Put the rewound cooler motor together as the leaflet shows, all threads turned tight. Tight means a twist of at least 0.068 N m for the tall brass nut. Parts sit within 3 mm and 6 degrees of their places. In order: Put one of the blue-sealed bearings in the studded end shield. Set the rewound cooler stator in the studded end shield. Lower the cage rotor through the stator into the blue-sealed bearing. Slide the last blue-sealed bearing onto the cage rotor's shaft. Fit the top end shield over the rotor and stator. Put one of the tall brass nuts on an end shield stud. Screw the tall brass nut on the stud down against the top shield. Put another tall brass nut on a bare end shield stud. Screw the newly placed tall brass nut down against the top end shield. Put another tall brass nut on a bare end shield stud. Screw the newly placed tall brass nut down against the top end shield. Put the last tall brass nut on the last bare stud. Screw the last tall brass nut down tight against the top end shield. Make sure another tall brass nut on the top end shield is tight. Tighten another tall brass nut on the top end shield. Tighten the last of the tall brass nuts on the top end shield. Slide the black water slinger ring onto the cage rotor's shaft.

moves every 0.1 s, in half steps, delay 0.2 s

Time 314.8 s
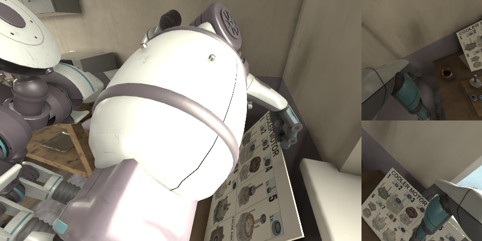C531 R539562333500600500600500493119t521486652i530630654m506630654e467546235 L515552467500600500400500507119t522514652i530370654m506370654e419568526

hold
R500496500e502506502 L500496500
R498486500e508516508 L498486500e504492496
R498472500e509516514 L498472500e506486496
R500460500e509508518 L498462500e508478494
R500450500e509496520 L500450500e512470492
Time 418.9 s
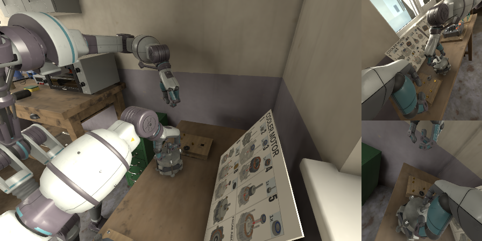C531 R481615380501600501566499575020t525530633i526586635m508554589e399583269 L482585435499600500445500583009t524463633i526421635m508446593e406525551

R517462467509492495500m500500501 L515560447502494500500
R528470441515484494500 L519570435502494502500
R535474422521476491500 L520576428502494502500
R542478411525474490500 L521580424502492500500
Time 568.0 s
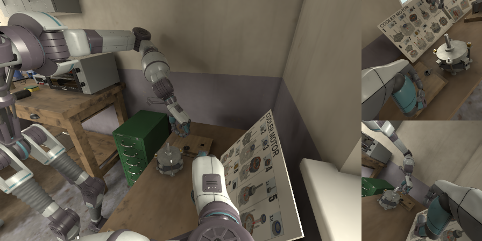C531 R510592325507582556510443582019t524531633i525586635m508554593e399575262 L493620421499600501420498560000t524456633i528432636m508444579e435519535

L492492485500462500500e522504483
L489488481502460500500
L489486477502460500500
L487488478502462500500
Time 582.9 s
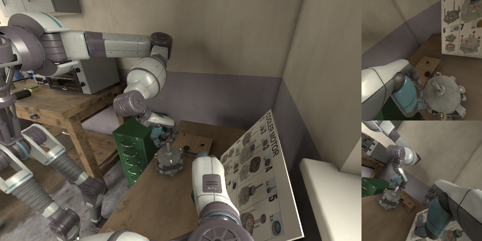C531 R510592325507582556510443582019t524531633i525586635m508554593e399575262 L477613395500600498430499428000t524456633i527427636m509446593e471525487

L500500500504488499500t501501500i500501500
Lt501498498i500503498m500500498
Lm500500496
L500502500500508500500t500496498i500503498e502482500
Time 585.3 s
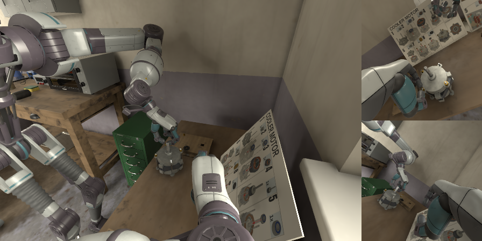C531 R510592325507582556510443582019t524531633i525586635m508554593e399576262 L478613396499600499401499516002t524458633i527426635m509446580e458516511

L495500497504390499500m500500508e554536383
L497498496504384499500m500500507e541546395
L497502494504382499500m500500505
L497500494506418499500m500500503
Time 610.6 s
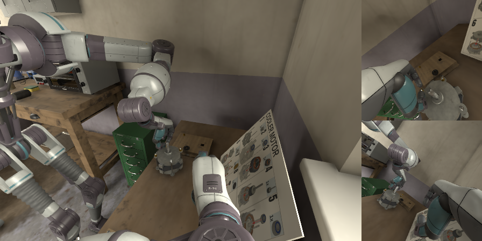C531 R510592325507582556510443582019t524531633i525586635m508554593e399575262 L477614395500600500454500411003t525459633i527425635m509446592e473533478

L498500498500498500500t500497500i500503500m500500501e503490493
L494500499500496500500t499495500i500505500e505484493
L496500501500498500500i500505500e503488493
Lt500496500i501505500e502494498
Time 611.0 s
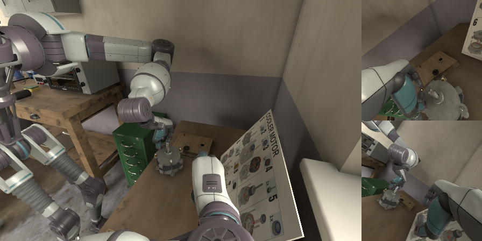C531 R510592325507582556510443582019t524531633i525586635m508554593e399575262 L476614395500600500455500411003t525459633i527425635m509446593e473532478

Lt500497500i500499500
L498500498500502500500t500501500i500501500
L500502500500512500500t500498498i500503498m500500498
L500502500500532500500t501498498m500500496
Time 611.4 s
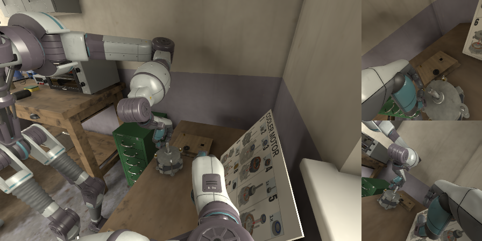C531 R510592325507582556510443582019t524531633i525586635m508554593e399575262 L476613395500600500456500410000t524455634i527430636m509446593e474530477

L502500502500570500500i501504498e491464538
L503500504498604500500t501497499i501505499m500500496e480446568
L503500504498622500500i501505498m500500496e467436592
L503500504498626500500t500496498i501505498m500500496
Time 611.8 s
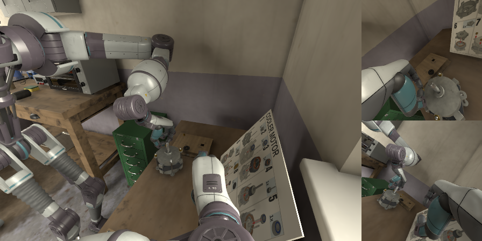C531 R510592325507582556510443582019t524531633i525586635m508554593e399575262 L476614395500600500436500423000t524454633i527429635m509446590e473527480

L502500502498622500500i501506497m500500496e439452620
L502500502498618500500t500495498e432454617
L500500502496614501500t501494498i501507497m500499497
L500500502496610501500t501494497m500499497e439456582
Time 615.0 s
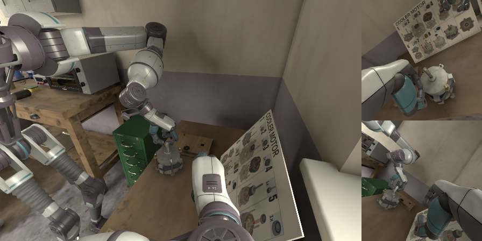C531 R510592325507582556510443582019t524531633i525586635m508554593e399575262 L477614395500600502402500521000t524456633i527431635m509446582e463514503

L503500504496566501500t500498499i500502499m500501501
L503502504t500501500i500500499e481504523
L501502504498492502500t500502500e488532516
L501502504498470502500t500503500i500499500
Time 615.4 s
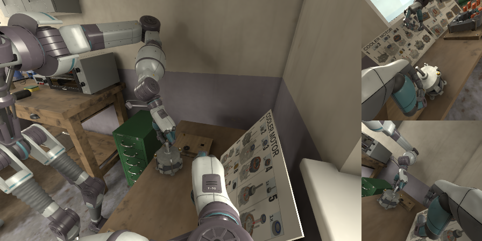C531 R510592325507582556510443582019t524531633i525586635m508554593e399575262 L478613395501600501430500571000t524455633i527430635m509446581e454506516

L496502503498436500500i500499500e517542479
L496500501500408500500t500504500i500497500
L495500497500390500500t500502500i500497500e561546416
L495500497502382500500i499497500m500500502e571546391
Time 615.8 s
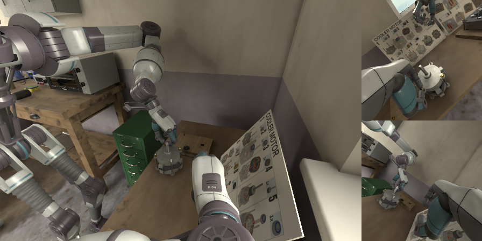C531 R510592325507582556510443582019t524531633i525586635m508554593e399575262 L478614396500600500412500547000t524458633i527429635m509446581e453512517

L495500497504384497500m500500506e571540378
L497500496504388497500m500500508e561536378
L497500496504390499500t500496500i500502500m499499509e548540388
L497500496504384499500t500494500i500504500e536552400
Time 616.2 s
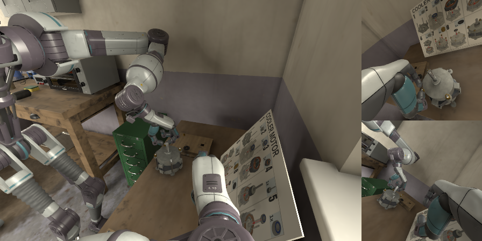C531 R510592325507582556510443582019t524531633i525586635m508554593e399575262 L477614396499600498405499469003t524459633i527425635m509446585e465521499

L497502494504392501500i501504500
L499500494504432501500t500501500i500505500m500500501
L500502498504474501500i500505501
Lt500500499i500501500
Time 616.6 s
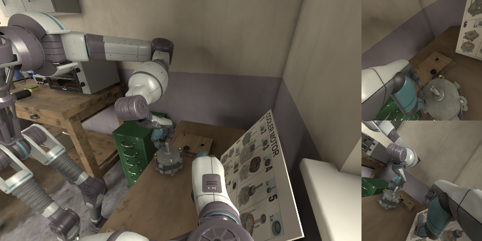C531 R510592325507582556510443582019t524531633i525586635m508554593e399576262 L476614395500600498445499416000t524456634i527429635m508445592e472531481

Lt501496499i501502498m500500499
L500500500502504500500t501494498i501504497m500501496e503488495
L500500500500516500500e506466497
L502500502500536500500t501493497i501506497m500500496e505446507
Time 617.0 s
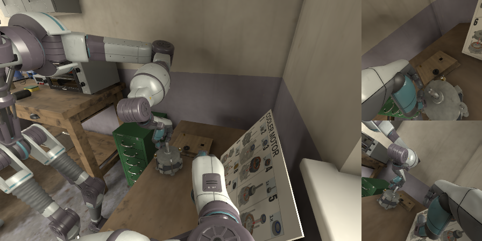C531 R510592325507582556510443582019t524531633i525586635m508554593e399576262 L476614395500600500455500411000t524456633i528430635m508446592e473533478

L503500504500574500500t501493497m500500496e495438535
L503500504500606500500t501492497i501507497m500500496
L503500506498616500500i501507496m500500496
L503500506498614500500
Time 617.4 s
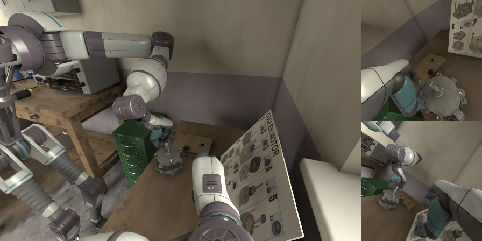C531 R510592325507582556510443582019t524531633i525586635m508554593e399575262 L476614395500600501426500433000t524456633i527430635m508446586e473524480

L505500503498612500500m500500496e440464618
L505500503498614500500e432460617
L505500503498612500500m500499497e431460607
L505500503496610501500e438456584
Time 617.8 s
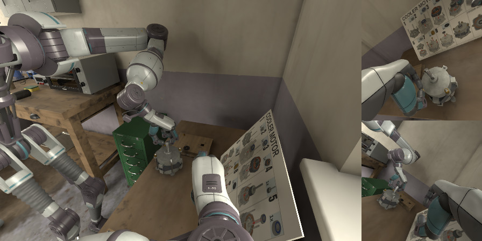C531 R510592325507582556510443582019t524531633i525586635m508554593e399575262 L477614395500600501400500507000t525456633i527430635m508446582e465516500

L502500502496592501500t500496498i501505498
L500500500496554501500t500501500i500501500m500501501
L500500500496516501500t500502500i500499500e485512518
L498502500498486502500t500503500
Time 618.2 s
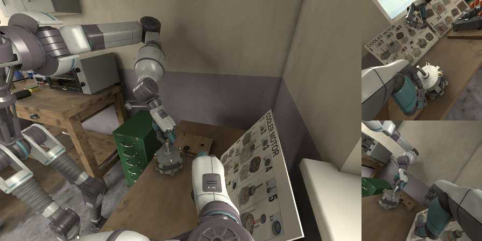C531 R510592325507582556510443582019t524531633i525586635m508554593e399575262 L478614395501600501424500565000t525454633i527430635m508445580e454507515

L498502502498460502500i500498500
L498500500500428500500t500502500
L496500501500402500500t500503500i499496500m500500501e544550441
L496500499502386498500e565548408
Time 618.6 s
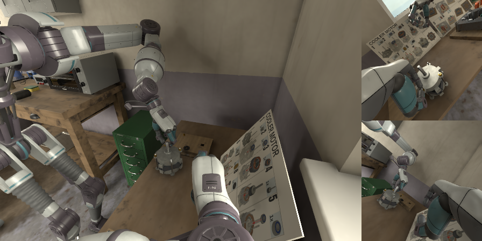C531 R510592325507582556510443582019t524531633i525586635m508554593e399575262 L478614396499600500418500557000t525457633i527429635m508446581e453510517

L495500497502382498500t500501500m500500503e570548387
L495502495504384499500i500499500m500500507e569540379
L497500496504390499500m500500508e557534380
L497500496504388499500t500496500i501504500m500499508e545542390
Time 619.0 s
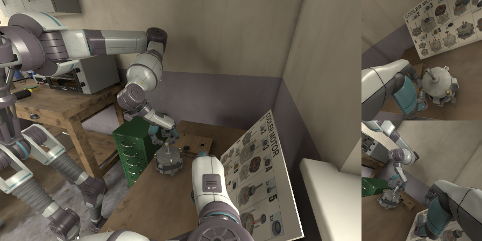C531 R510592325507582556510443582019t524531633i525586635m508554593e399575262 L477614396499600498402499482003t524459633i527425635m508446583e463520503

L497500494504382499500t500495500i501505500m500499505e532556404
L497500494506402501500i501505500
L499500496506446501500t500501500i500505500e514518456
Li500505500e509486478
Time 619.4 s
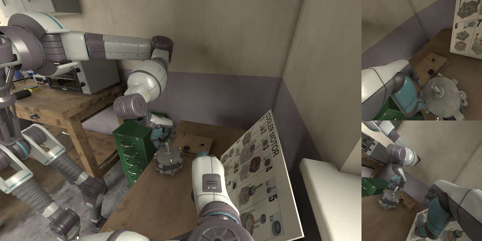C531 R510592325507582556510443582019t524531633i525586635m508554593e399575262 L476614395500600498444499417000t524456633i527429635m508446592e472529483

Lt500499499i500501499e508474487
L498500500500508500500t501495498i501503497m500500498
L498502500500520500500t501492497i501505496m500501496e501480504
L500500502500548500500i501507497
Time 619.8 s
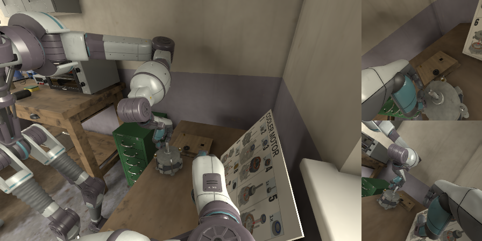C531 R510592325507582556510443582019t524531633i525586635m508554593e399575262 L476614395500600500456500410000t524457633i527432636m508446593e474529477

L503500504500588500500m500500496e487452548
L503500504498612500500t500495498i501505498m500500496e472458583
L503500504498616500500t500494497i501506497m500500496
L505500503498612500500t500493497i502507496m500500496e448464611
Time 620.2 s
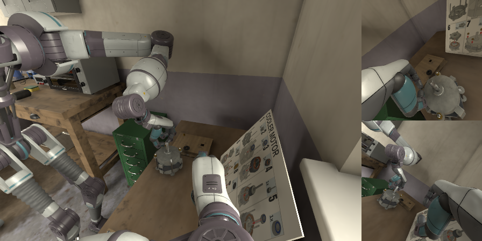C531 R510592325507582556510443582019t524531633i525586635m508554593e399575262 L476614395500600501421500438000t525456633i527431636m509446587e473523481

L504500501498612500500m500500496e440458612
L504500501498614500500m500500496e432458613
L504500501496612501500t500493496m500500497e432460599
L502502502496608501500m500499498
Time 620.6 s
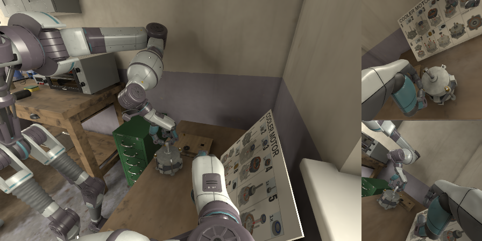C531 R510592325507582556510443582019t524531633i525586635m508554593e399575262 L477614395500600502401500513000t525455633i528431635m509446582e464515501

L502500500496580501500t500497498i500503498m500499500
L500500500496542501500t500501501i500501500m500500502
Lt500502501i500501500
Li500499500m500501501
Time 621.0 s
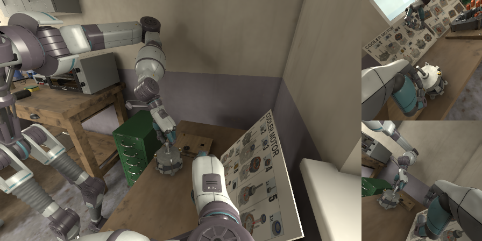C531 R510592325507582556510443582019t524531633i525586635m508554593e399575262 L478614395501600501426500568000t525455633i528430636m509445580e454507516

Lt500502500
Lt500503500i500498499
Lt500503500i500497499
hold
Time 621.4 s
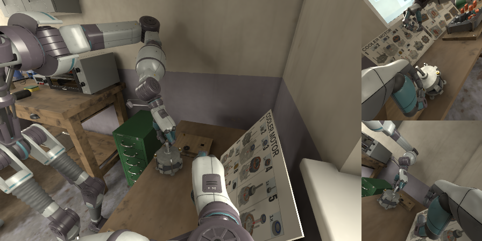C531 R510592325507582556510443582019t524531633i525586635m508554593e399575262 L478614395501600500430500572000t525457633i528428636m509446582e453506517

Li500497500m500500503e498506502
L502484502i499498501m500500507e490506514
L505466507m500500508e479504525
L521470531500502502500t500503500i499497500m500499507e459516549
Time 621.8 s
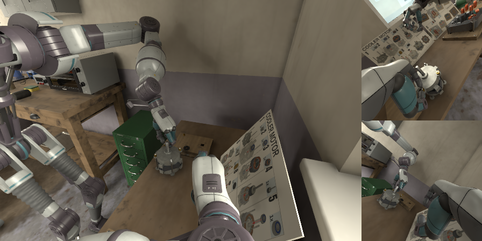C531 R510592325507582556510443582019t524531633i525586635m508554593e399575262 L478614395500600500430500572003t525459633i528425635m509446584e452507517

L537492561502504502500t499503500i499497500e441534565
L551512587502506502500e433526568
L557520597500508502500m500500501e437516556
L559520598500508502500m500500501e441514549
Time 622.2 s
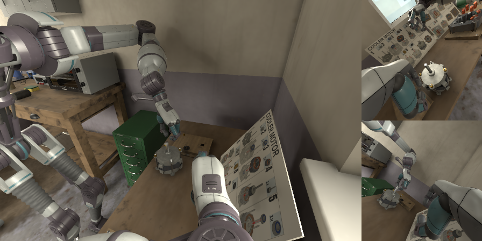C531 R510592325507582556510443582019t524531633i525586635m508554593e399575262 L483609404500600501432499573008t524462633i526422635m509446592e445511526

L559522597502508502500e451506539
L551528584502506502500
L540536563502504502500
L522544537e493522505
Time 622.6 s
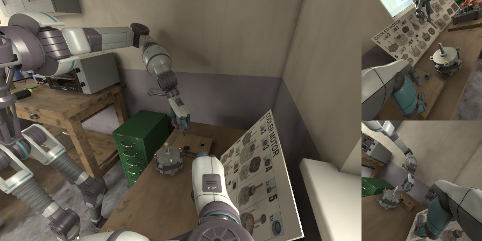C531 R510592325507582556510443582019t524531633i525586635m508554593e399576262 L495614424498600502436498577009t524463633i526422635m509446593e433513536

L509542517
L501528504
hold
hold
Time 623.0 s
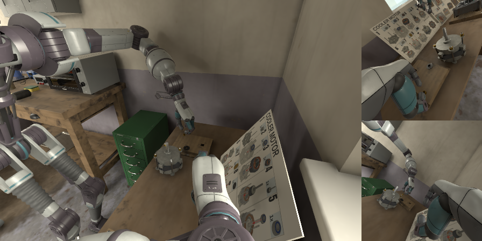C531 R510592325507582556510443582019t524531633i525586635m508554593e399575262 L499621430497600502437496578009t524463633i526421635m509446593e431516538

hold
hold
hold
hold
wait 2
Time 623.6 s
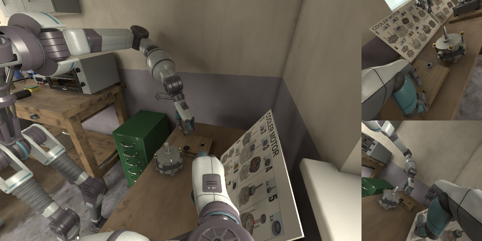C531 R510592325507582556510443582019t524531633i525586635m508554593e399575262 L499622430498600502437497578009t524463633i526421635m509446593e431517537

L500502500
L500506500500502500500
L500512500
L502512500
L502512500500500498500
L502512500
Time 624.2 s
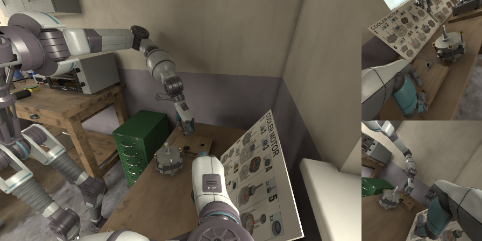C531 R510592325507582556510443582019t524531633i525586635m508554593e399575262 L499623430498600502438497578009t524463633i526421635m509446593e432517537

L500512500
L500510500
hold
hold
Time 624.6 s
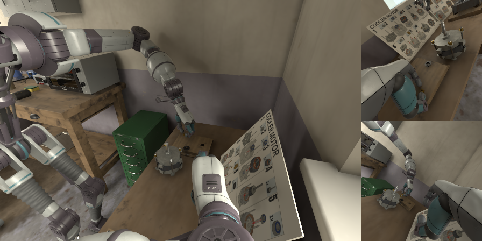C531 R510592325507582556510443582019t524531633i525586635m508554593e399575262 L499626430498600502438497578009t524463633i526421635m509446593e432518537

hold
Lt500497500i500502500
Lt500495500i500505500
Lt500495500
L500502500i501505500
Lt500497500i501505500
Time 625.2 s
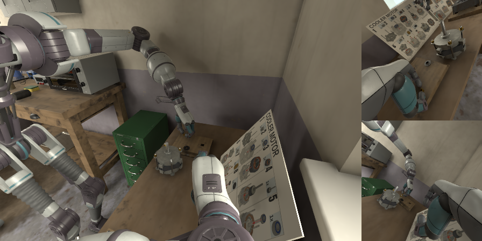C531 R510592325507582556510443582019t524531633i525586635m508554593e399575262 L499627430498600502438497578005t524460633i526424636m509446593e433518536

Lt500497500i501505500
Lt500497500i500505500
Lt500500499i500501499
Lt501498498i501502498m500500499
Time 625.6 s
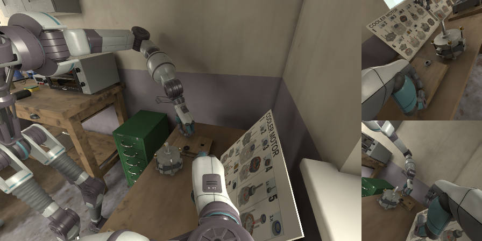C531 R510592325507582556510443582019t524531633i525586635m508554593e399575262 L499627430498600502438497578000t524456634i527430636m509446593e433518536

Lt501497498i501503498m500500496
hold
Lm500500496
Lt500496499i500504499m500500496
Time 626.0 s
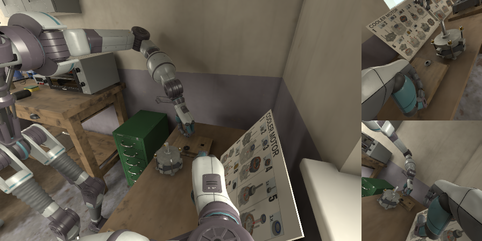C531 R510592325507582556510443582019t524531633i525586635m508554593e399575262 L499627430498600502438497578000t524456633i528431635m509445591e433518536

Li500504498m500500496
Lt501495498i501505497m500500496
hold
Lt501494498i501506497m500500496
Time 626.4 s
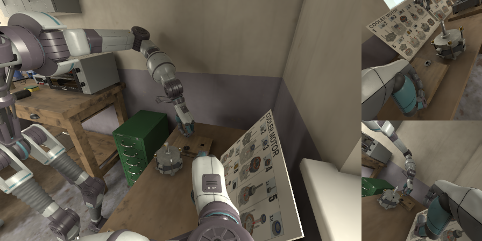C531 R510592325507582556510443582019t524531633i525586635m508554593e399575262 L499627430499600502438497578000t524456633i527431636m509445586e433518536

hold
hold
Lm500499498
hold
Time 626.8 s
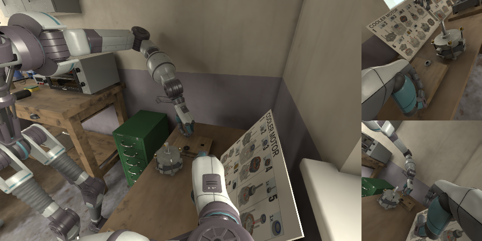C531 R510592325507582556510443582019t524531633i525586635m508554593e399575262 L499627430498600502438497578000t524455633i527431635m509445582e433518536

hold
L500498500
L500492500
L500486500
L500478498
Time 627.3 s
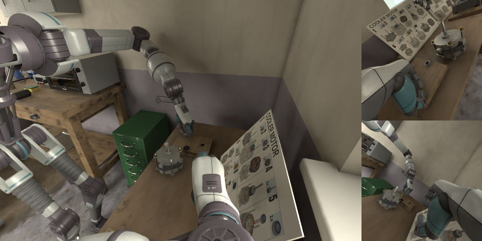C531 R510592325507582556510443582019t524531633i525586635m508554593e399575262 L499627430498600502438497578000t524455633i527431636m509444579e433518537

L501470492
L504462485
L507470481500488500500
L508480475500474502500
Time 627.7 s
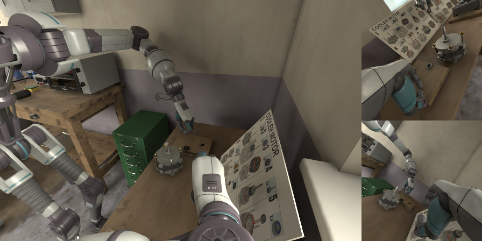C531 R510592325507582556510443582019t524531633i525586635m508554593e399575262 L499622429499600502438497578000t524455633i527431636m509444579e431517537

L507486467502466502500
L512480458502462500500e533502475
L513478454500462498500e538502468
L513476450500462498500e541500466
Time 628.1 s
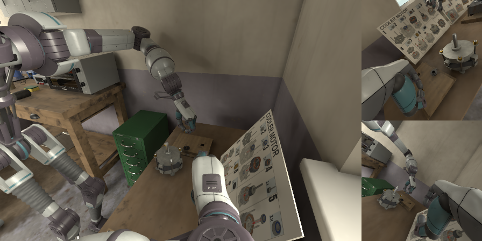C531 R510592325507582556510443582019t524531633i525586635m508554593e399575262 L501617424497600503425496566000t524455633i527431636m509444579e434517535

L511478450500462498500
L511476450500462498500
L507478448500462500500
L505478449502462500500
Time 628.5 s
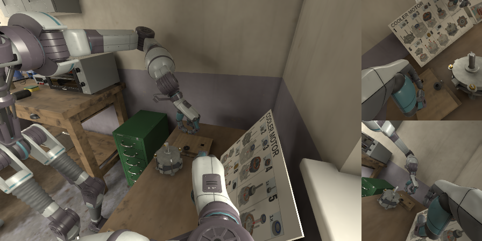C531 R510592325507582556510443582019t524531633i525586635m508554593e399575262 L503612414497600501410497543000t524455633i527431636m509444579e442518528

L499478450502462500500e554502438
L497478450502462500500e552496440
L493478453502462500500e550498438
L487480455502460500500e547502436
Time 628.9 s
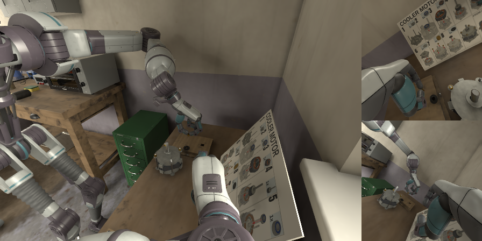C531 R510592325507582556510443582019t524531633i525586635m508554593e399575262 L504608404497600500401497517000t524455633i527431636m509444579e452519518

L484484460502460500500e545504433
L484484460502462500500e542504431
L482484460502462500500e540504431
L478484461500462500500e537506432
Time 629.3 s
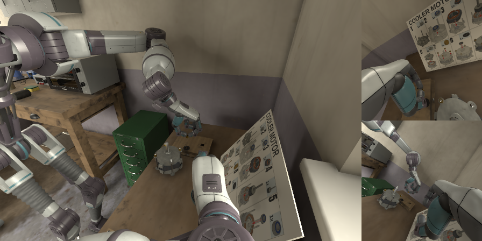C531 R510592325507582556510443582019t524531633i525586635m508554593e399575262 L501604395497600500401497488000t524455633i527431636m509444579e461519505

L474484461500462500500e534506430
L472484462502462500500
L470484460502462502500
L472484462502462502500e528508427
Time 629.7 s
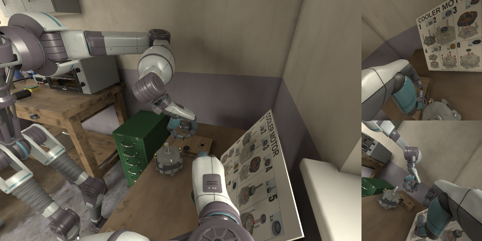C531 R510592325507582556510443582019t524531633i525586635m508554593e399575262 L497600387498600498407497462000t524455633i527431636m509444579e469520492

L477488467502462502500e526492427
L482492474502462502500e523476434
L485496478500462502500e519470439
L485498478500464502500e516468443
